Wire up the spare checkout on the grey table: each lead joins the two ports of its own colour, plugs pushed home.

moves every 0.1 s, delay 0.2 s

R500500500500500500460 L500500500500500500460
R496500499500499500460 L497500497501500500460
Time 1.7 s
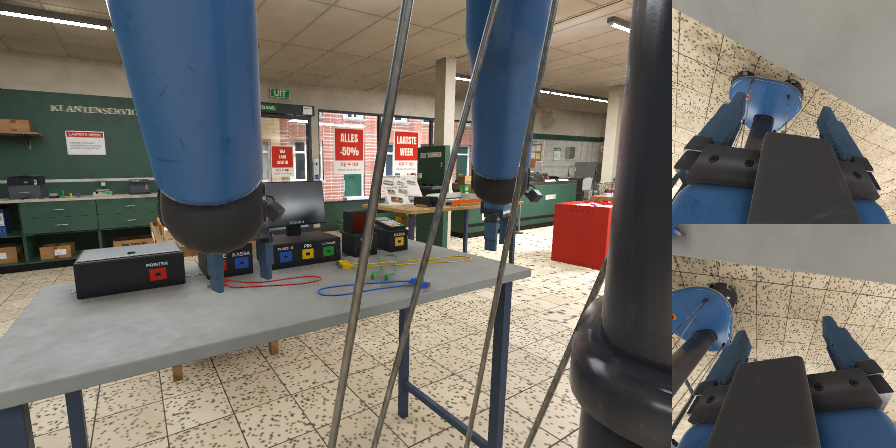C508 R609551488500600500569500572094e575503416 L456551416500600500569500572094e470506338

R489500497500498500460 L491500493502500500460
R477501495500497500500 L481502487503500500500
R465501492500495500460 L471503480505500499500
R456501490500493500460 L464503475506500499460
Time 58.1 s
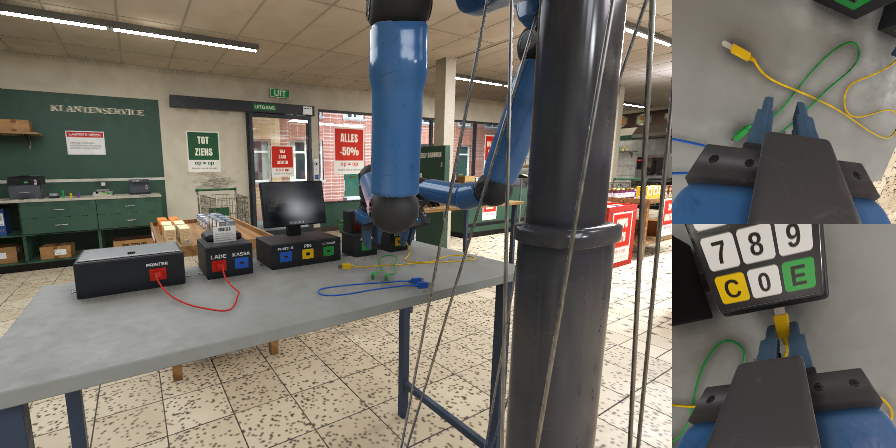C508 R566570592484594530588500548016e610512503 L529557531504591542585474546028e528517428

R492499513 L499501501
hold
R495499509
R496499507
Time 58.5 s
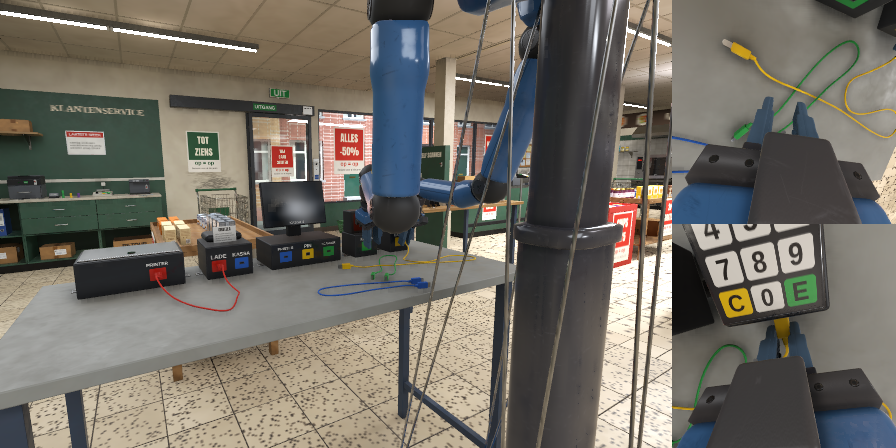C508 R566570594484595529588500548016e609511506 L529556531504590542585474546028e528517428

R498499503
R500499500
R500499499
hold
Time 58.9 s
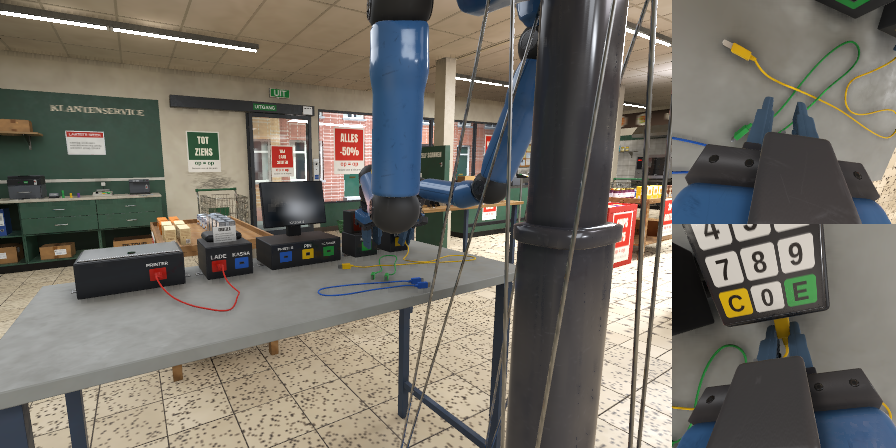C508 R566570594484594529588500548016e609512504 L528557531504591542585474547028e528517428

hold
R500499500500500501516
hold
hold
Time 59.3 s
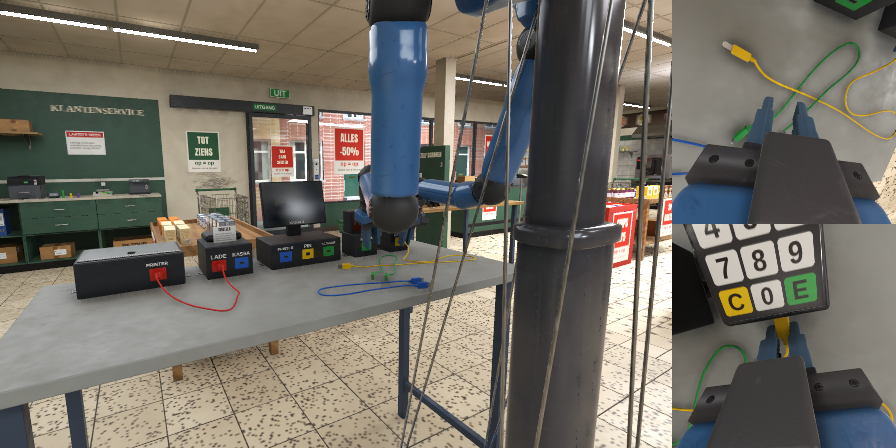C508 R566570594484594530588500548016e609512504 L528557532504591542585474547028e528517428

R500499499
R501499499 L499500499500500500504
R502494496 L494500496
R504489493 L487500492
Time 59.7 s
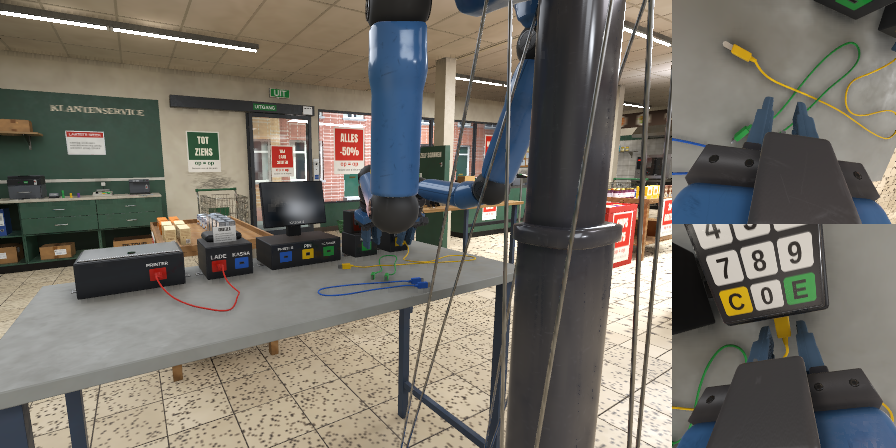C508 R566570593483594530588500548032e610512504 L528557531504591542585474547028e528517428

R505483489500499500500 L476500485
R504479485500498499500 L465499478
R495485482499494499500 L460499475
R485493481498490498500 L458500474499500500500
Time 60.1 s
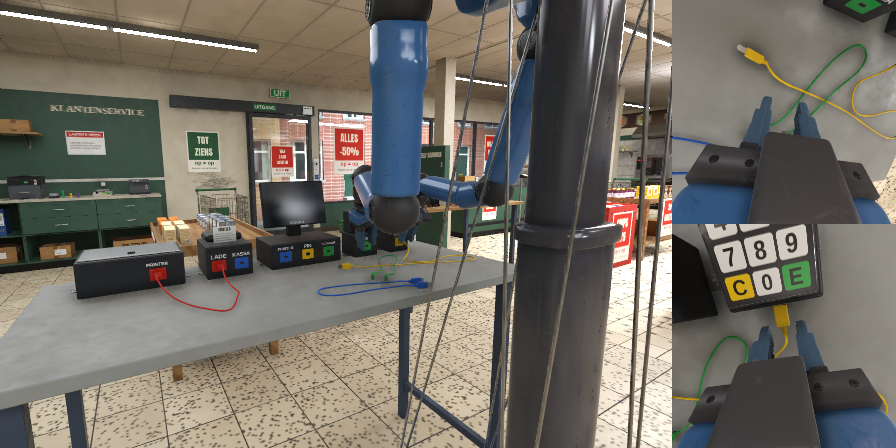C508 R567564590483594530587500549032e612513499 L520557527505591542585474546032e529518423

R477499479497487497500 L457500475
R471501477496484497496 L458500475500500500500
R470501476496483497500 L458500475
R471500475497483497500 L458500474
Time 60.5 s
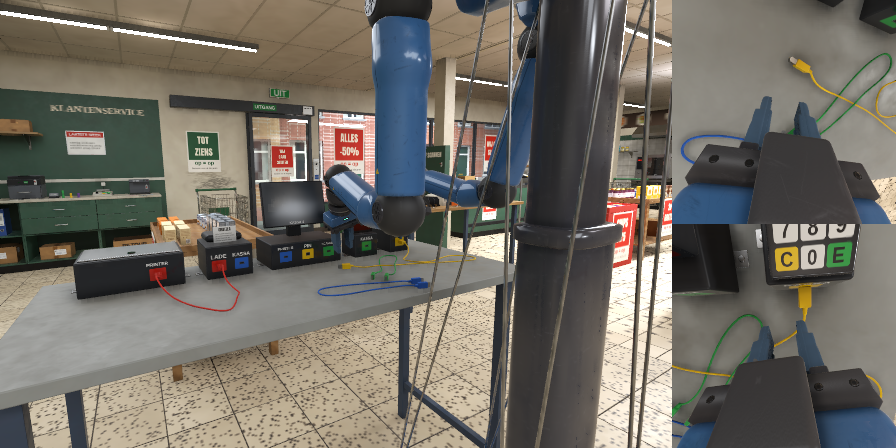C508 R559561581482595523578499563032e609513498 L501557516505591542585474546032e530517420

R471500475497483497500 L459500475
R471500475497483497500 L462500477
R471500475497483496500 L471500483
R471501475498483496500 L482500489
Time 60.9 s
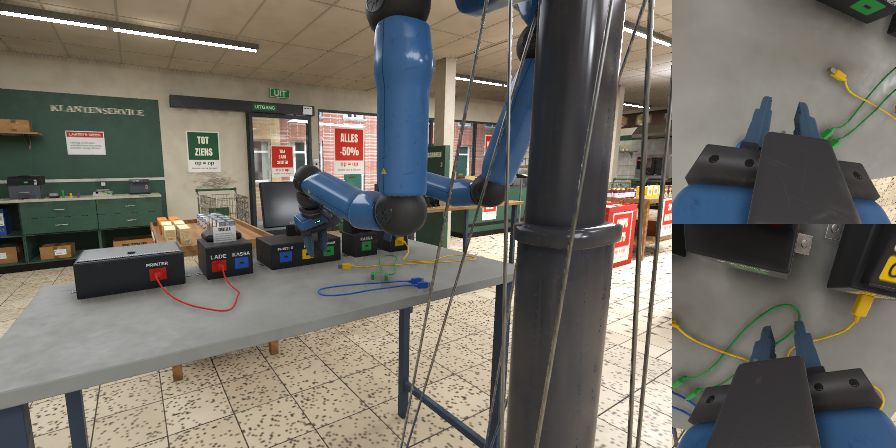C508 R546561570482597514559500581028e604512499 L482557506505591542585474546032e530517422

R471501475498483496500 L491500495
R472500476498483496500
R472500476498483496500
R472500476499483496500
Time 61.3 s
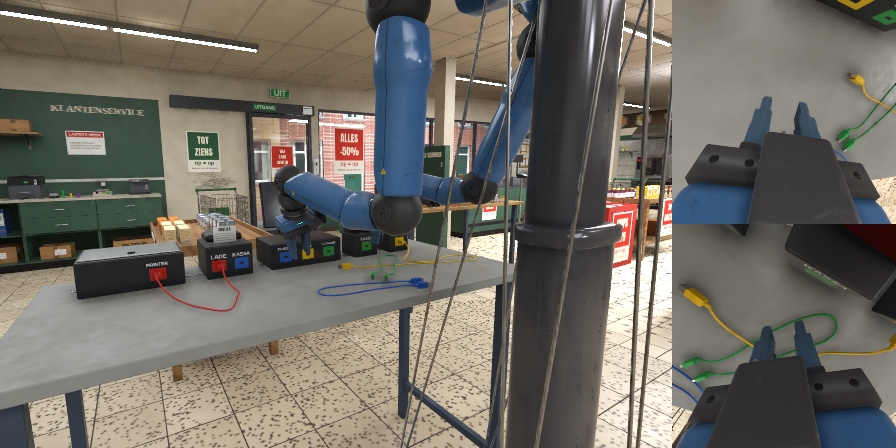C508 R532562560486599506535499594028e596510500 L474557502505591542585474546032e529518423

R472499476500483496500
R472500476500483496500
R472501476500483495500
R472502477500483495500
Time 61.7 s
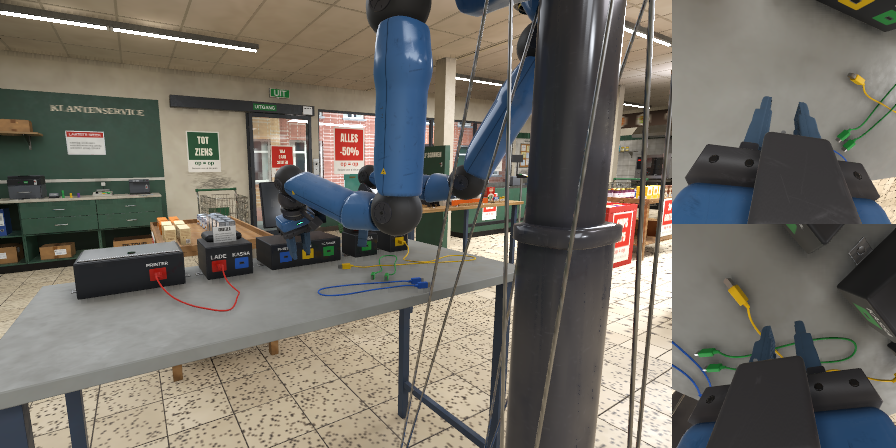C508 R519562549491600502509499600028e587506501 L475557502505591542585474546032e529518423

R474506479500485496500
R478509482500487497500
R485509487500491498500
R492506493500495499500
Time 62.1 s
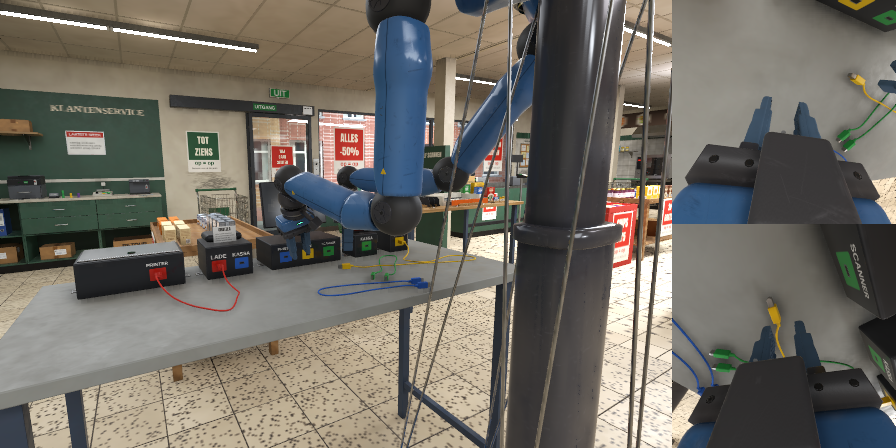C508 R507564540499600500484500599028e576500501 L474557502505591542585474546032e529518423

R498503498
hold
hold
hold
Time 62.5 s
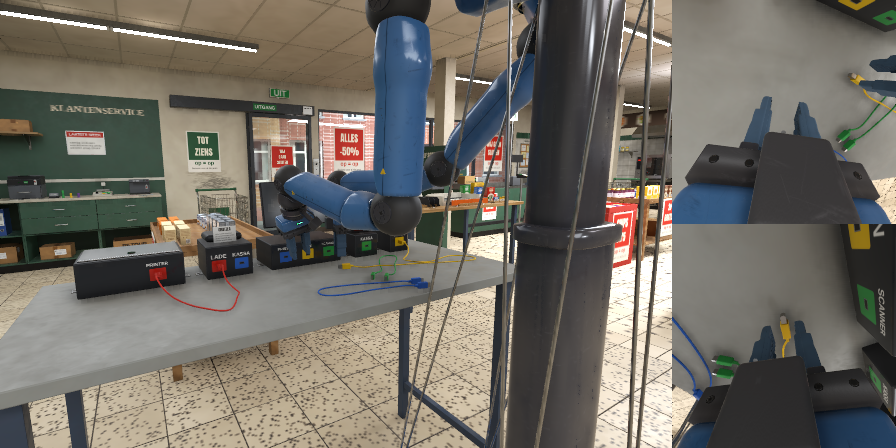C508 R503567537500600500477500597028e574498501 L475557502505591542585474546032e529518423

R500504499
R500510499
R500516499
R500519500
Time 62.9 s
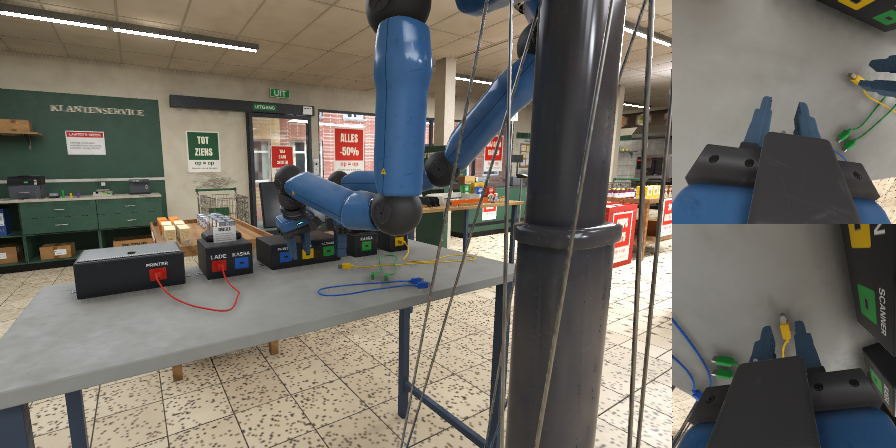C508 R503568537500600500478500597028e573498501 L475557502505591542585474546032e529518423

R500516500
R500511500
R500505499
R500501499
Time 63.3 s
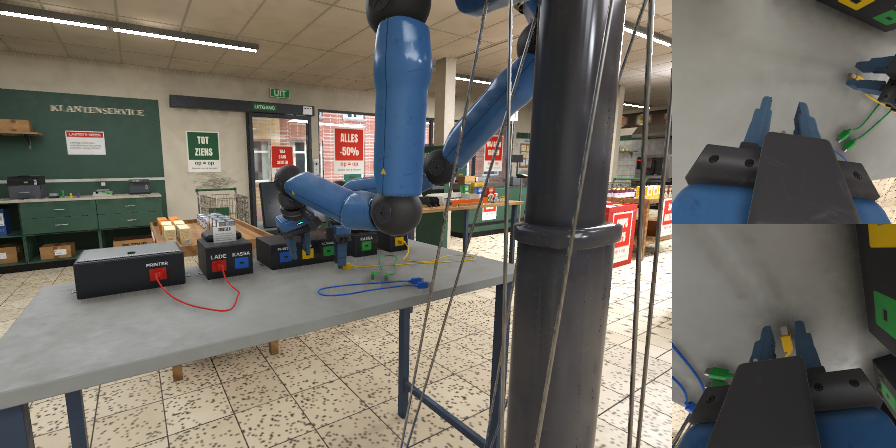C508 R503576537500600500478500597028e572497502 L475557502505591542585474546032e529518423

hold
R500500500500500501472
hold
hold
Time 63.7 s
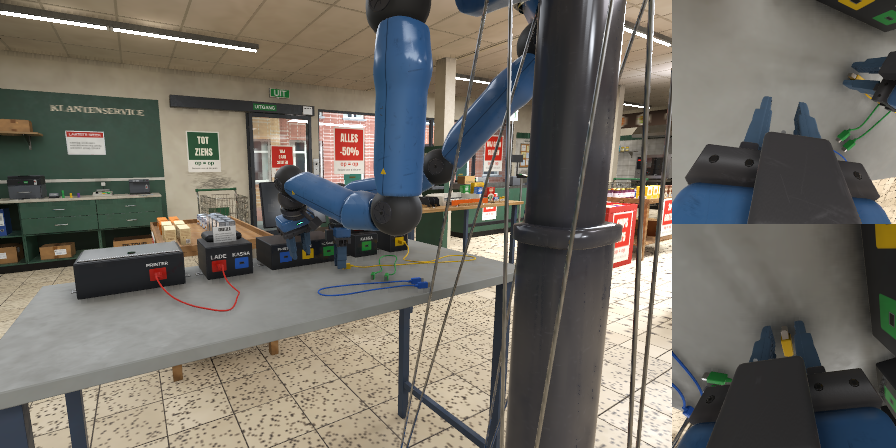C508 R503576537500600500478500597028e572497501 L475557502505591542585474546032e529518423

R500500500
hold
hold
hold
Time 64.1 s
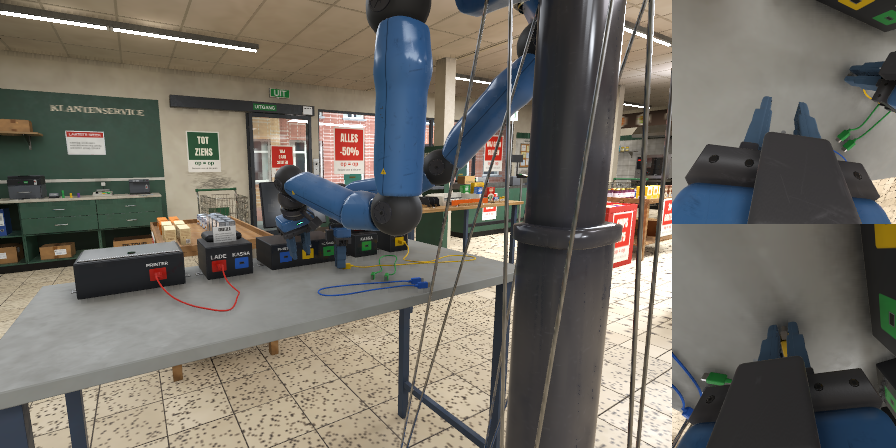C508 R503577537499600500478500597012e572497501 L475557502505591542585474546032e529518423

hold
R500494500
R500487500
R500481499498503499500
R499479497495506498500
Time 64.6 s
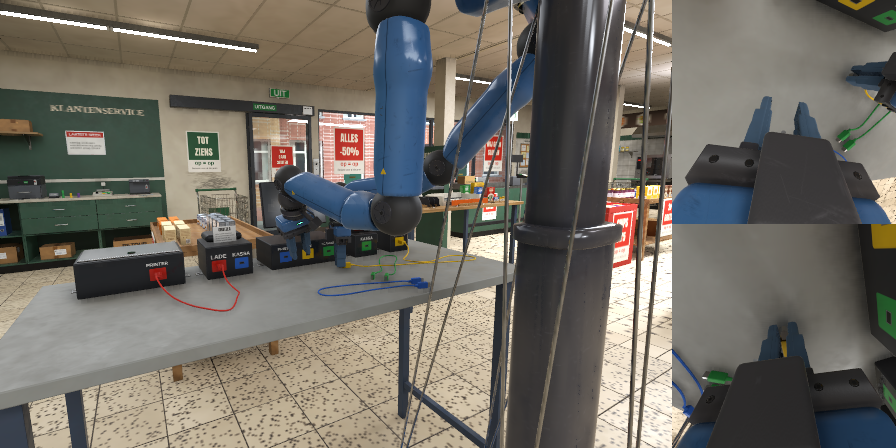C508 R503574537499600500478500597012e573498501 L475557502505591542585474546032e529518423

R498485496493510498500
R497493495491513498500
R497497495489514499500
R496497495489514500500
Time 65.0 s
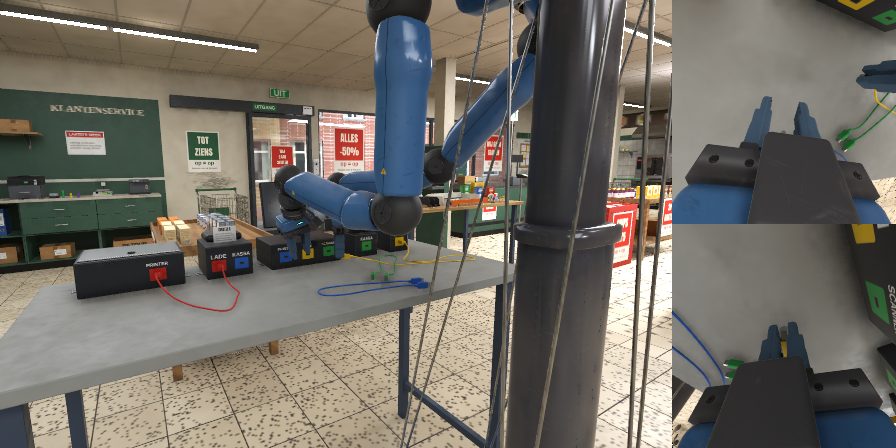C508 R502568535501599490492510599012e571495504 L475557502505591542585474546032e529518423

R496497495489514500500
R496496495489514501500
R496496495490514501500
R496497495490514502500
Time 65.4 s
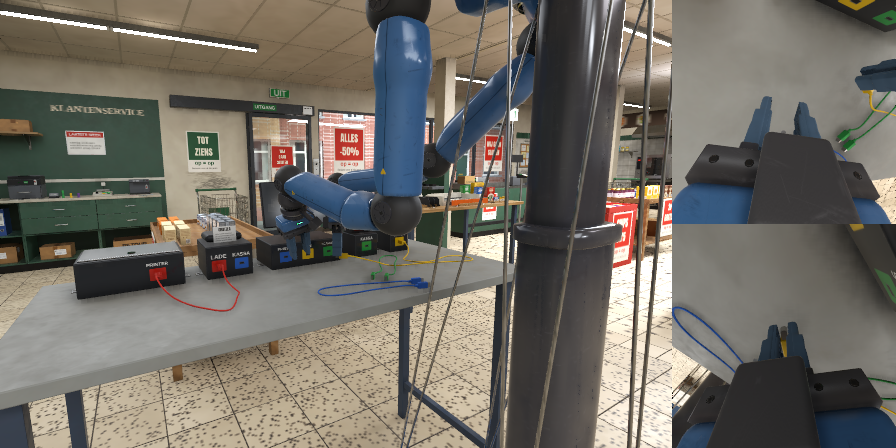C508 R500566533496596473513527595012e569492508 L475557502505591542585474546032e529518423

R495497495490514503500 L502499501500500499500
R495497495490514503500 L504499504501500497500
R494496495490514503500 L507499507502500496500
R494496495490514504500 L510499509503500495500
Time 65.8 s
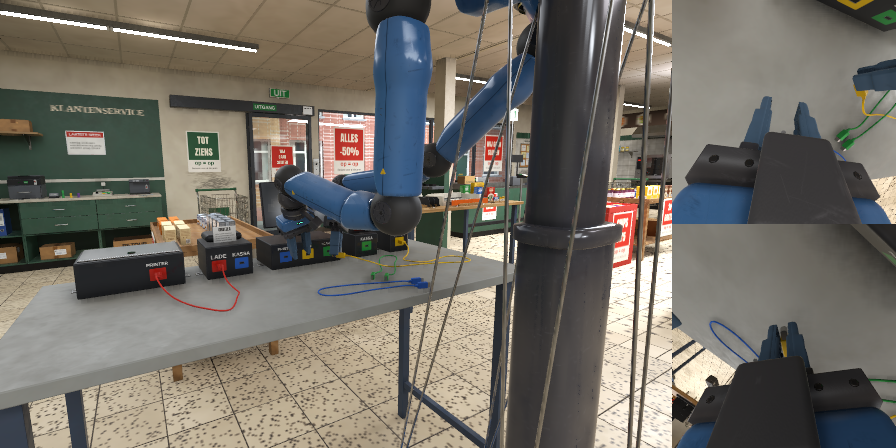C508 R498565531485591461532542585012e571492510 L475557503507590542584472546032e528518423

R494497496490514505500 L511499510504500495500
R494496496490514505500 L511499511504500494500
R495496496491514506500 L512499511503500494500
R494496497491514506500 L512498511503500494500
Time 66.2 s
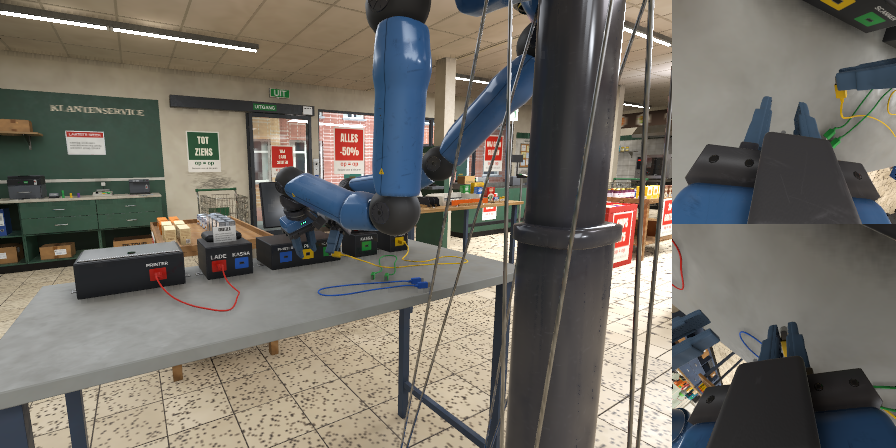C508 R495563529469582453545557569012e576495511 L480556507514587547581463545032e528518424

R494496497492514506500 L512498510504500494500
R494496497492514507500 L511498510504500494500
R494496497492514508500 L511499511504500494500
R493496498493514508500 L511499511504500494500
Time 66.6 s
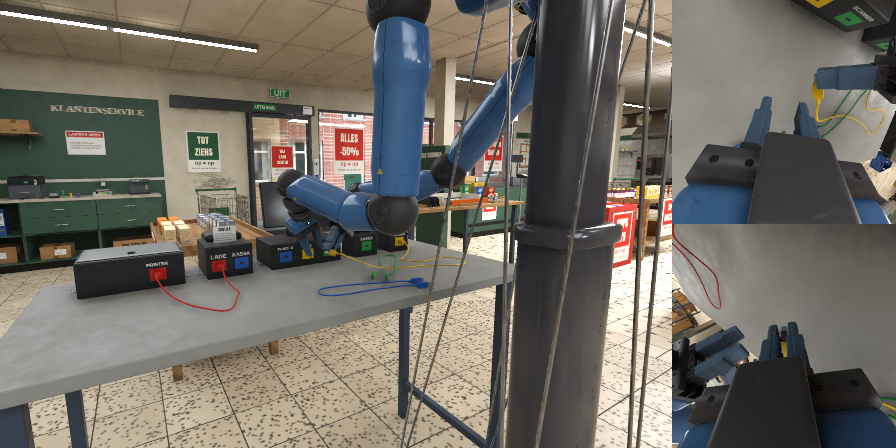C508 R493562528450572452552569550012e582501508 L486556511522583551577453543032e527517424

R494496498494514508500 L511498510503500495500
R495496499494513508500 L510498509503500495500
R496497499496509506500 L507498507503500496500
R497498499498506504500 L504499504
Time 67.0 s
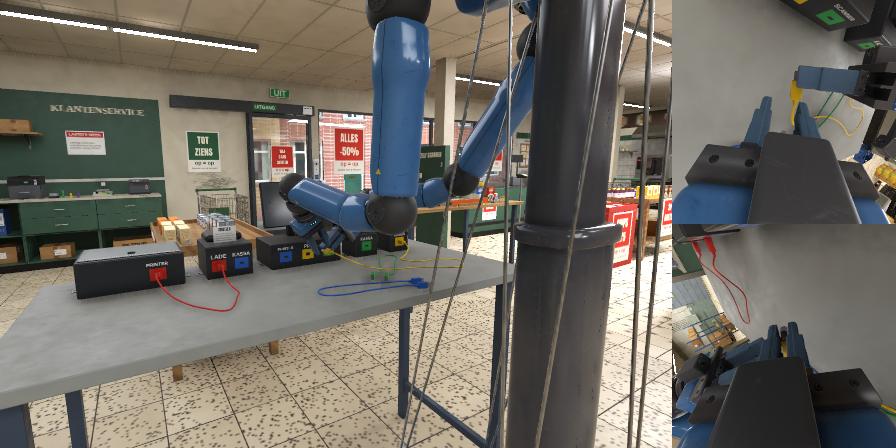C508 R490560528432560458551580532012e590506503 L491555516529579554573445540032e527517425

L502500502501500499500
hold
hold
hold
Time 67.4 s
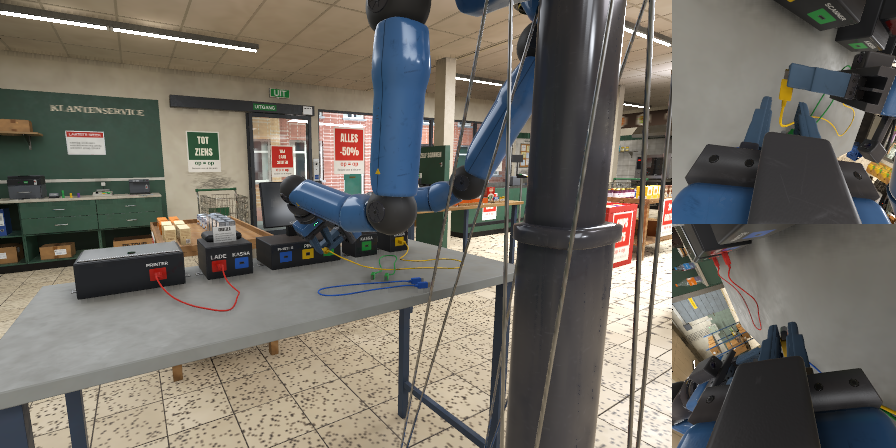C508 R489559527428557461550582528012e591508501 L492555517531577556572442539032e527517425

hold
L501502502
L502505504499500500500
L504508507
L504510509
L503509507
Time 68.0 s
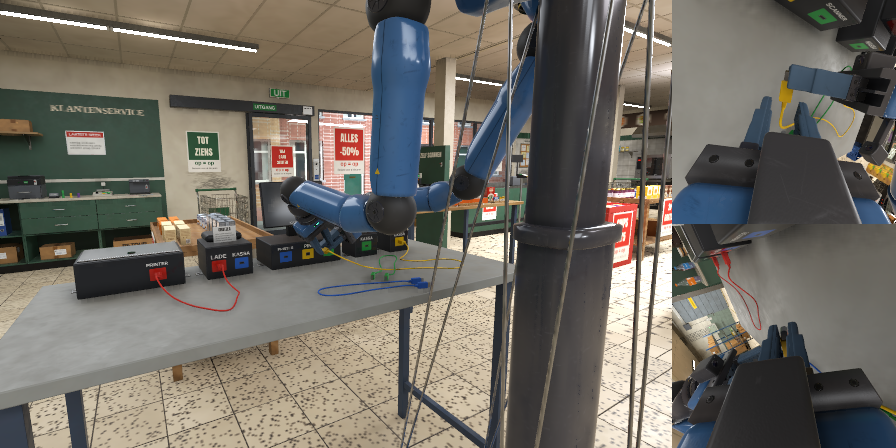C508 R489559527428557461550582528012e591508501 L492557518531577555572443540032e526517426

L503506505
hold
hold
L500499500500500500468
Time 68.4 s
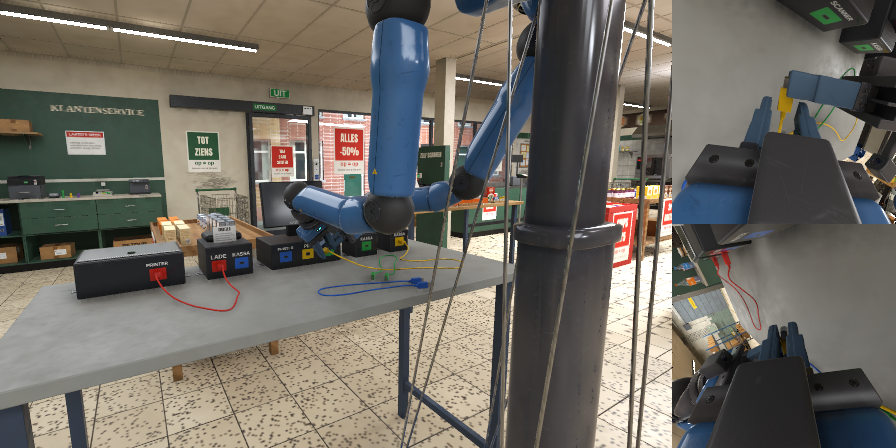C508 R489560527428557461550582528012e591508501 L494560521531577555572443540032e526517427

L500500500
hold
hold
hold
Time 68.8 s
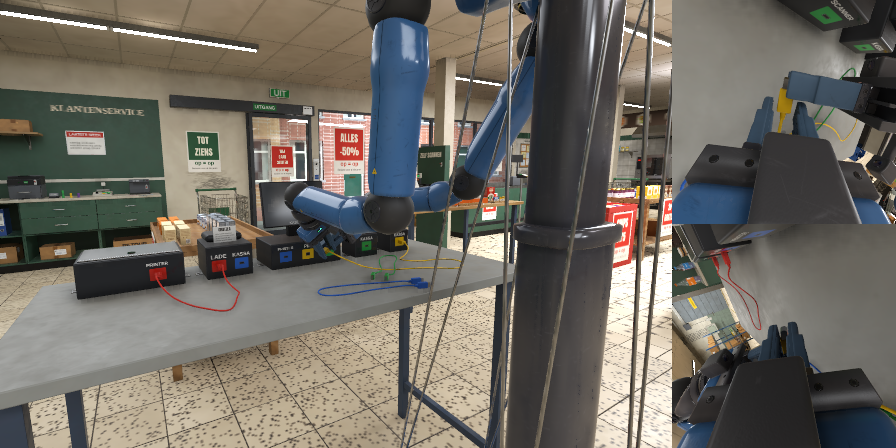C508 R489559527428557461550582528012e591508501 L494560521531578555572443540017e526517427

hold
hold
hold
R500500500500500500516
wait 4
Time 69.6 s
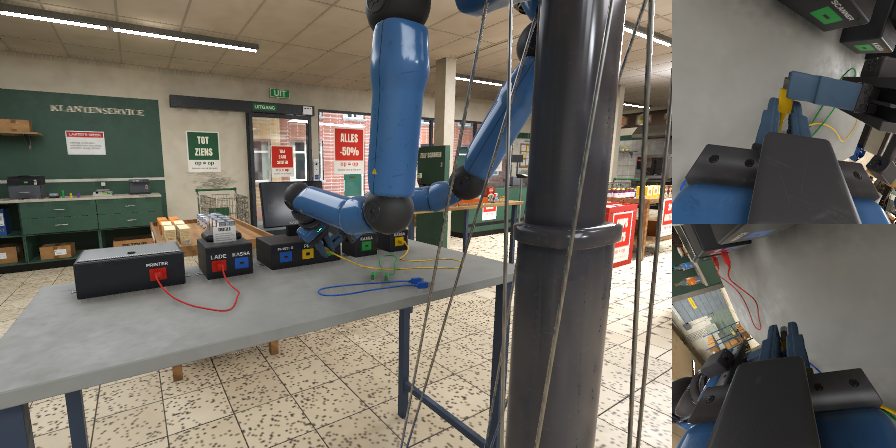C508 R489560527428557461550582528012e591508501 L494561521531578555572443540016e526517427

L500500500
R503498501
R507494504
R513491506500499499500
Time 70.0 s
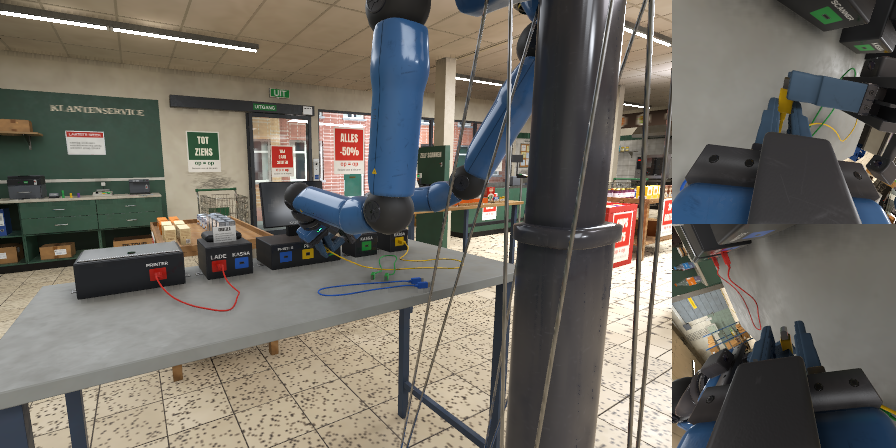C508 R489559528428557461550582528028e592508501 L494561521531577555572443540016e526517427

R519489508501497497500
R521491507503495495500 L499500502499500502500
R519497504506492492500 L498502504497500504500
R518501502507491491500 L496503506496500506500
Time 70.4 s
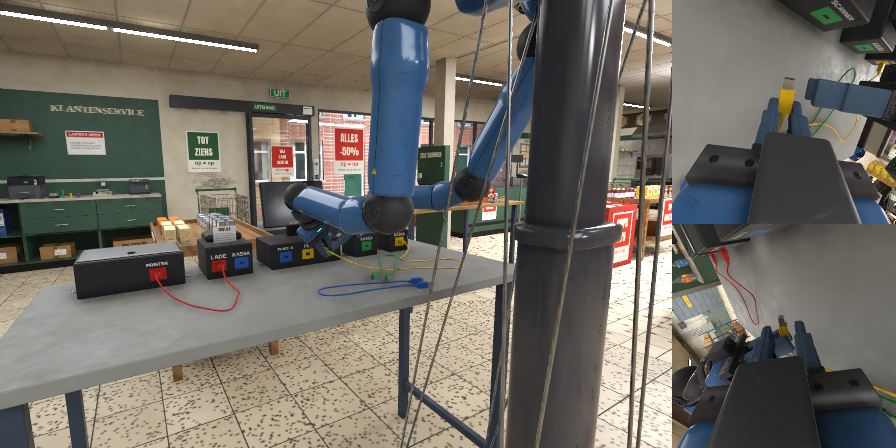C508 R497555530432561459552579532028e595509501 L494561522530578555572444540016e526517427

R518501501508490490500 L494504508496500508500
R519501501508489490500 L494506509495500509500
R518501501508489490500 L494506508494500510500
R519502501509489490500 L494505509494500510500
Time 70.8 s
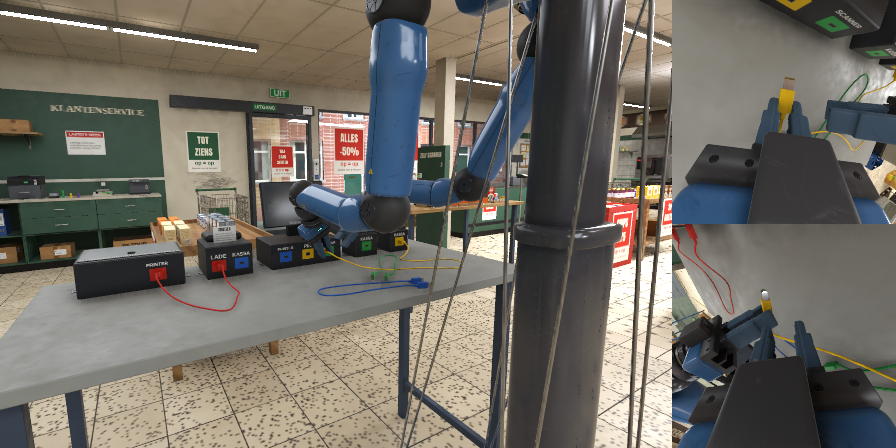C508 R505556531449575458557566549028e594508502 L492563525521584549578455543016e524517430

R519502502510489491500 L494505509494500510500
R518501502510489492500 L494505509494500510500
R518501502510489492500 L493504509495500510500
R518500503511490492500 L493504509495500510500
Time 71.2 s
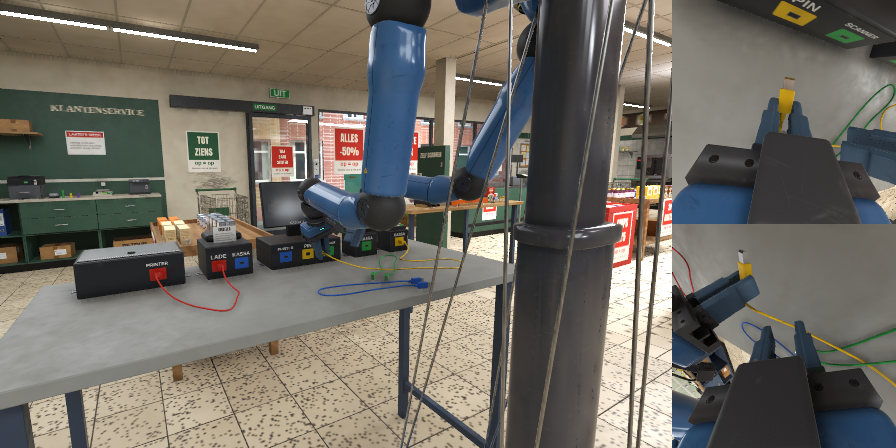C508 R514556531468587462556550566028e593508501 L489565530507591542584472546016e523517434

R518500503511490493500 L494504509494500510500
R519501502511489493500 L494504509494500510500
R519501503511489493500 L494504509495500509500
R518500504512489494500 L494504509496500507500
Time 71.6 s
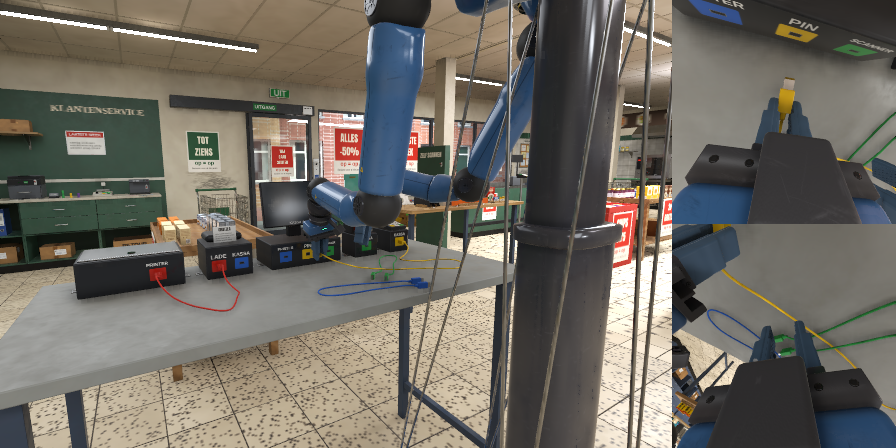C508 R522557532484595474549531582028e594509498 L486567534492594534587490548016e522516440

R517500503512490495500 L494503510497500506500
R516500503511490495500 L493503510498500504500
R516500504511490496500 L494503510
R513500503510492497500 L495502508
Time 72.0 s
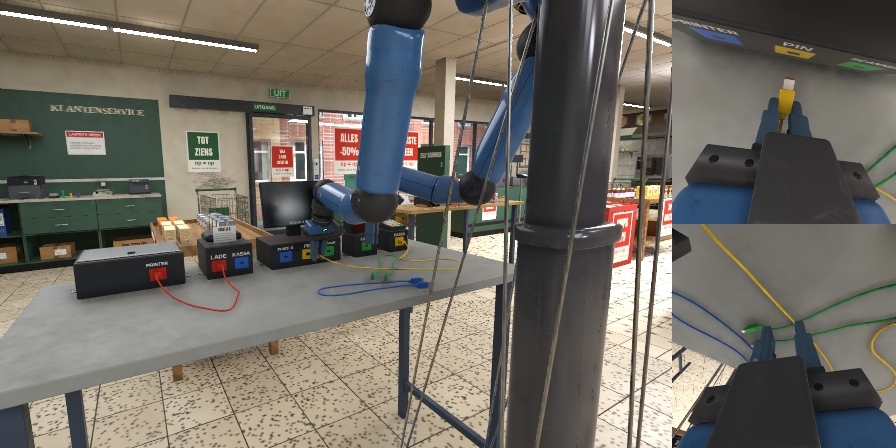C508 R530557534496599489536512592028e596511494 L483569538483594530588500548016e520514446

R508500502507495498500 L497501505
R504499501503497499500 L498500503
L499500501
R501500500
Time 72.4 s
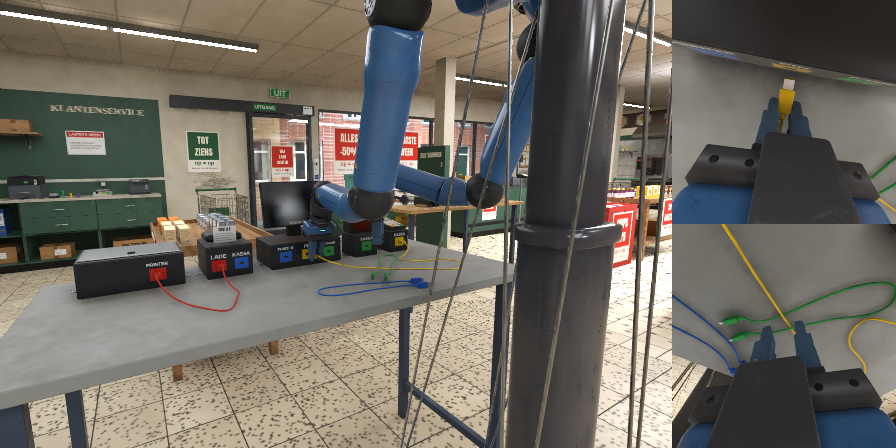C508 R534557535500600500528500596028e599513491 L482570541483594530588500548016e519513449

hold
hold
L500499502
L498499504
L497499505
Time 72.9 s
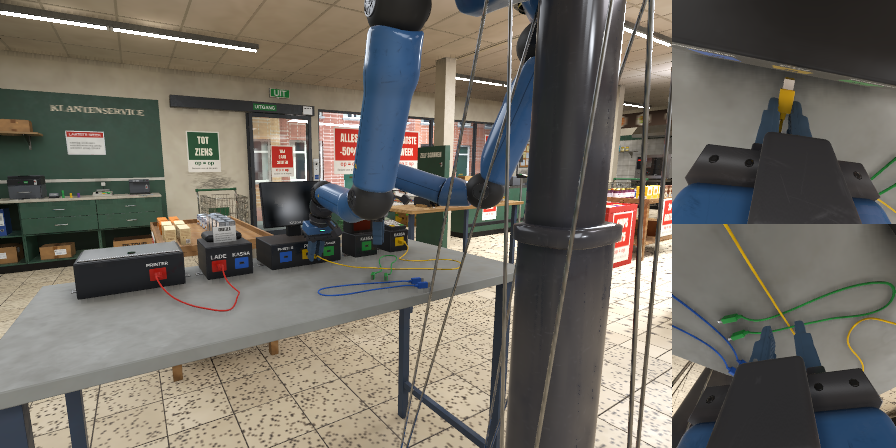C508 R534557535500600500528500596028e599513491 L482570542483594530588500548016e519513449

L497499505
L497500505
L497500504
L498499503
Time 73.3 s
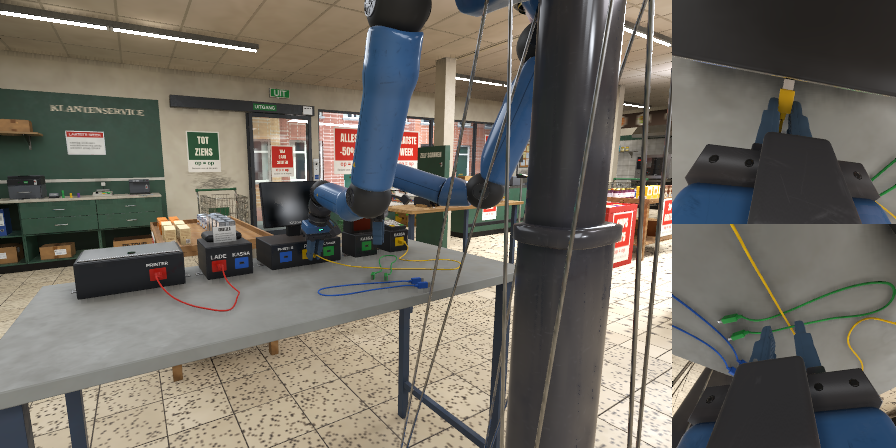C508 R534557535500600500528500596028e599513491 L481570544483594530588500548016e518512451

hold
hold
L497499506
L495499508
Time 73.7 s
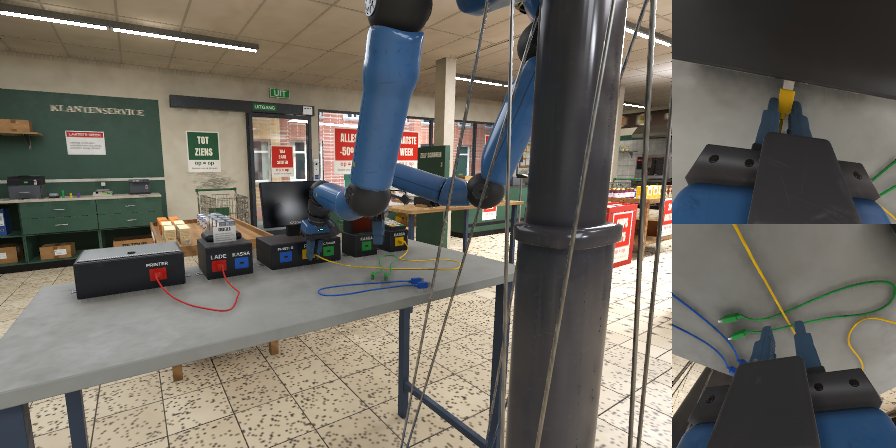C508 R534557534500600500528500596028e599513491 L481570544484594529588500548016e518512452

L494500510
L493500512
L492500514
L490500515
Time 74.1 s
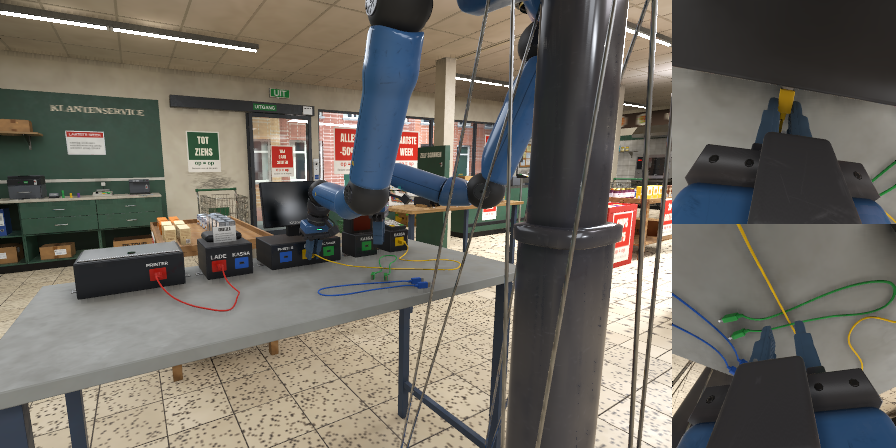C508 R534556534500600500528500596028e599513491 L480570545484595528588500548016e517511454

L492500513
hold
L494500509
L496500506
L498500503
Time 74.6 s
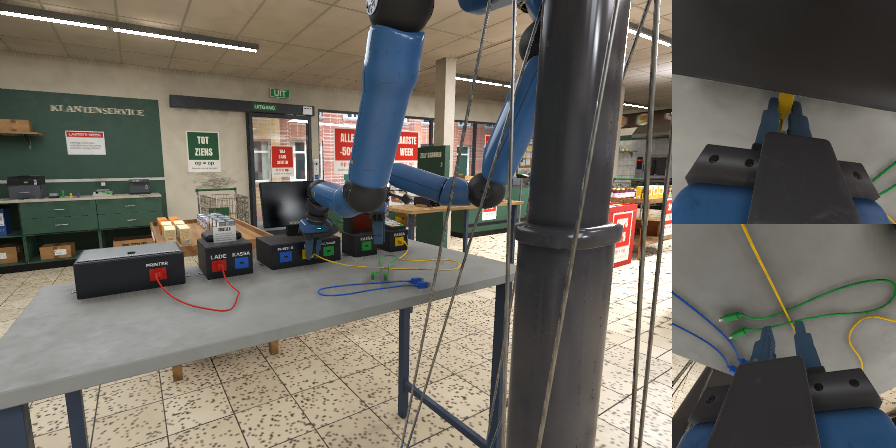C508 R535556534500600500528500596028e599513491 L479570546485595528588500548016e516511456

L500500500
L501499500
hold
hold
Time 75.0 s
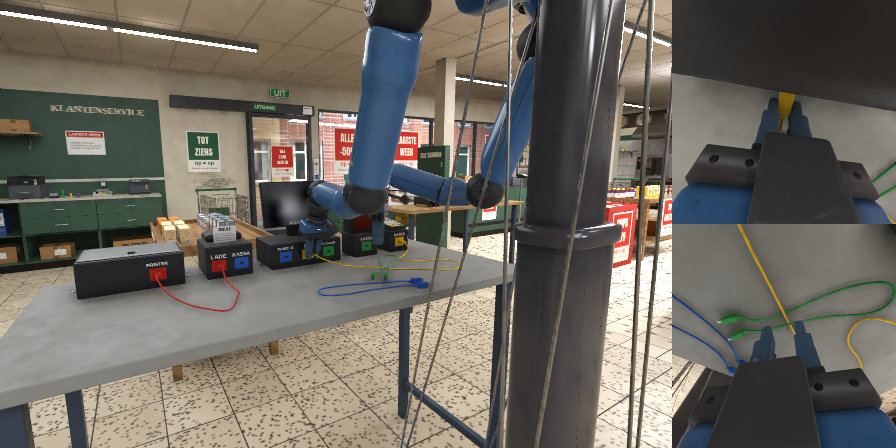C508 R534557535500600499528501596028e599513491 L479570546484594529588500548016e517512454

L500499500501500500516
hold
hold
hold
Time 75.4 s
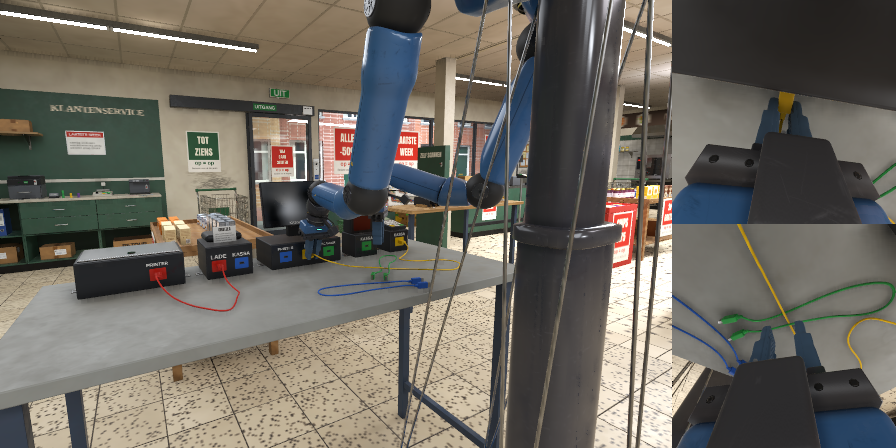C508 R534557535500600500528500596028e599513491 L479570546484594530588500548016e517512454

hold
hold
R500500499500499500500 L501497498
R499501498500497500500 L503492496
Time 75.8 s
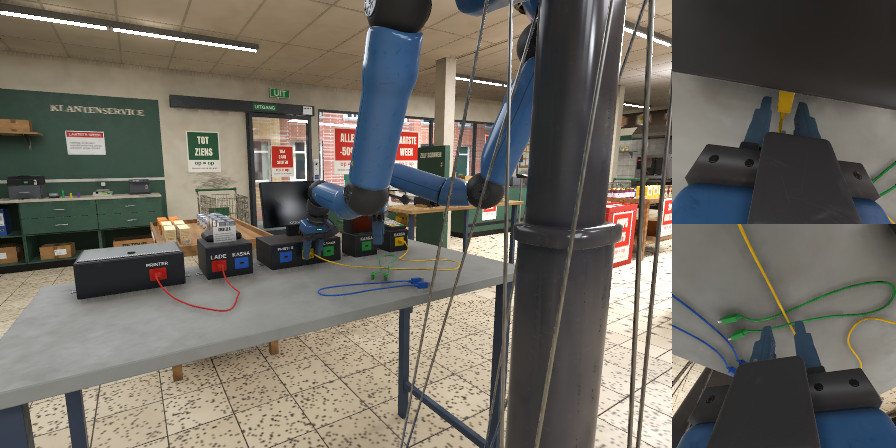C508 R534557535500600500528500596028e599513491 L479570546484594530588500548032e517512453

R499501495500493500500 L505487492
R499501492501488500500 L507481487
R498501490501485500500 L506480481501500499500
R498501489500484500500 L503486475502500497500
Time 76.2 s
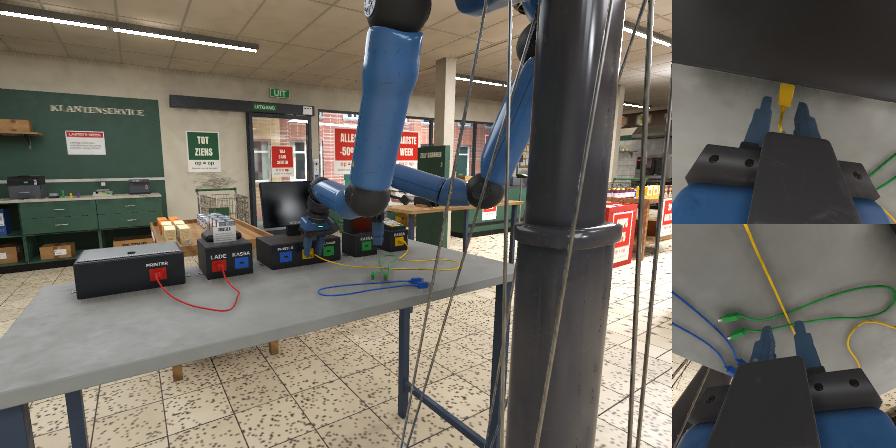C508 R534557533500600500520500598028e600513490 L481565543484594530588500548032e519513449

R497501488500483500500 L500492468503500495500
R497502489500483500500 L498495461504500493500
R497502489500483500500 L497496456504500492500
R498502489500483500500 L497495455504500492500
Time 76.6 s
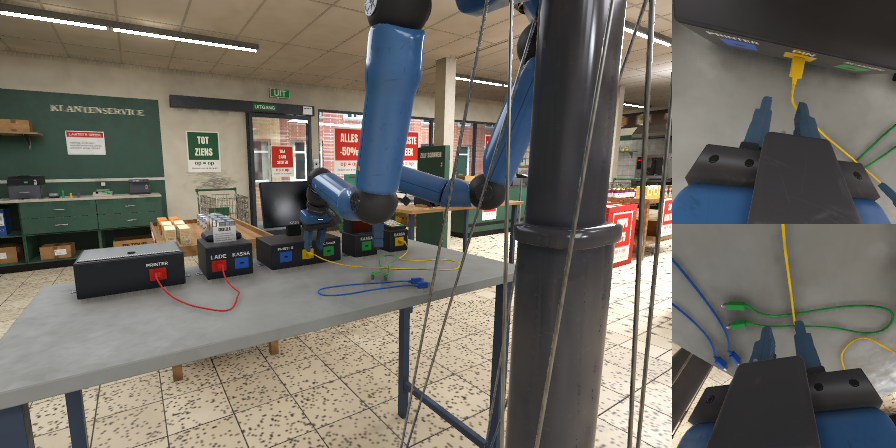C508 R532558528500600500494500600028e600514488 L481560531489594534588493548032e522516437

R498501489500484500500 L497495457504500492500
R498501489500484500500 L497495461504500493500
R498502489500483500500 L498497470503500495500
R497503489499483500500 L499499482501500497500
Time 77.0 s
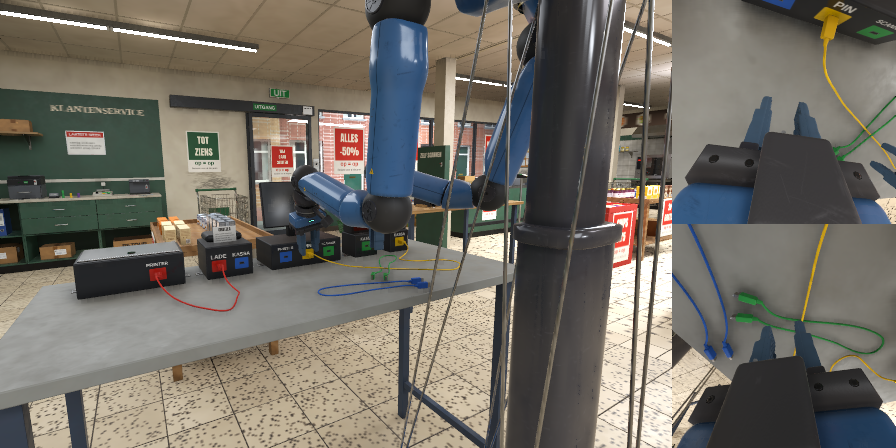C508 R531559523500600501469500595028e601514487 L479557511501592540586479547032e527517424

R497502489499483500500 L499499492
R497502490500484500500 L499500498500500500500
R498502490500484500500 L500500500
R498501489500483500500
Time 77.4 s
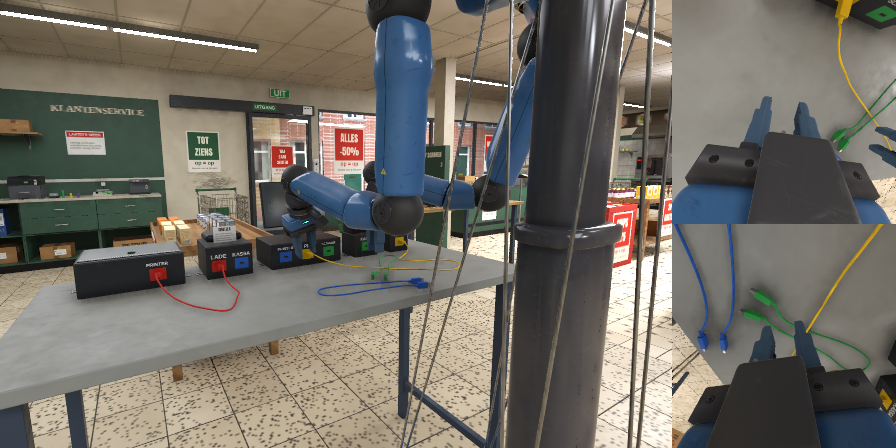C508 R530560519500600500445500584028e601514485 L478557504505591541585475546032e529518422

R498501488500483500500
R498502489500483500500
R497502489500484500500
R497502489500484500500 L500500500
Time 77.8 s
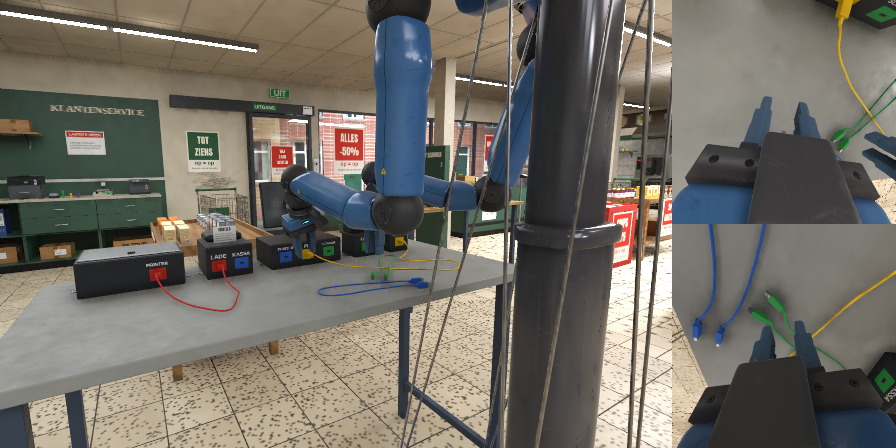C508 R528561514500600500425500566028e601514484 L478557504505591541585475546032e529518422

R498503489500483500500
R498504489500483500500
R498506490500484500500
R498509491500486500500
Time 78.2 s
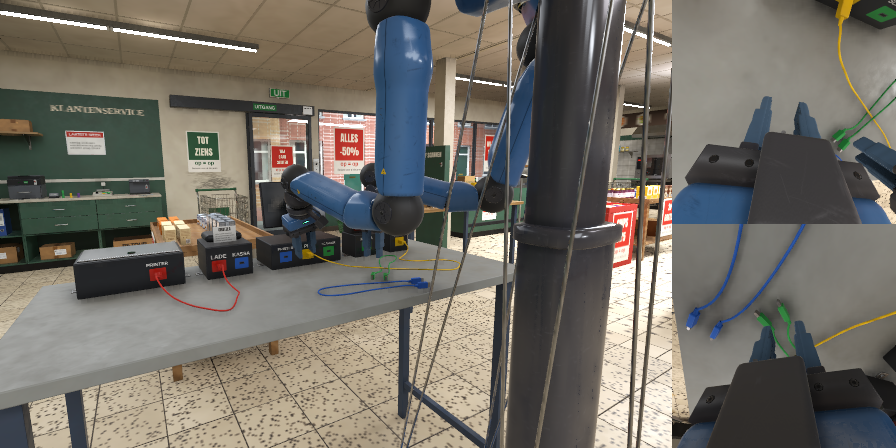C508 R527562509500600501411500545028e601515482 L478557504505591541585475546032e529518422

R498510493499490501500
R499509496499494500500
R500505498500497500500
hold
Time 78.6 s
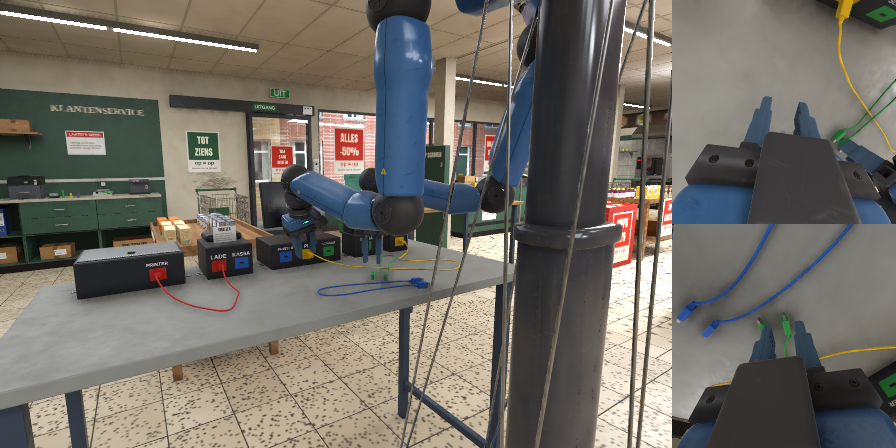C508 R526566505500600500404500527028e602515482 L478557504505591541585475546032e529518422

hold
R500500500
hold
R500502500
R500507500
